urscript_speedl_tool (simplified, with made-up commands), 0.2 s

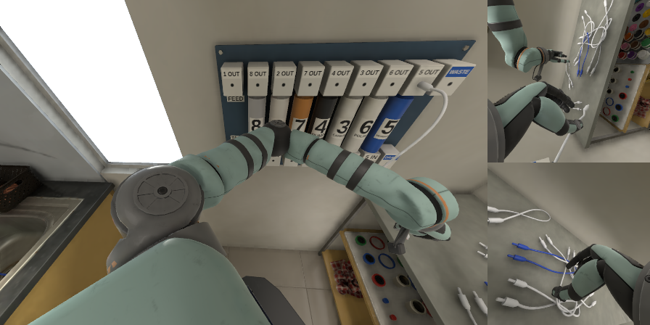R 671 484 43, -5 100 -8, 85 0 -52, 27, tips 13 12 105, 13 67 105, 6 37 62. L 401 410 182, 15 91 39, -94 2 33, 25, tips 13 -20 105, 18 -58 105, 4 -58 105. Base. Head 52 42. Camera 1500, -2 68 73, 100 2 0

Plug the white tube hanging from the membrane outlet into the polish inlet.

right: speedl(in_tool([0.000, 0.000, 0.000, 0.00, 0.00, 0.00]), a=5)
right: rq_move(171)
right: set_thumb([0.000, 0.000, 0.000])
right: set_index([0.000, 0.000, 0.000])
right: set_middle([0.000, 0.000, 0.000])
left: speedl(in_tool([0.013, -0.034, 0.069, 0.42, -0.41, -0.18]), a=5)
left: rq_move(174)
left: set_thumb([0.000, 0.000, 0.000])
left: set_index([0.000, 0.000, 0.000])
left: set_middle([0.000, 0.000, 0.000])
set_base([0.000, 0.000, 0.00])
set_head([0.00, 0.00])
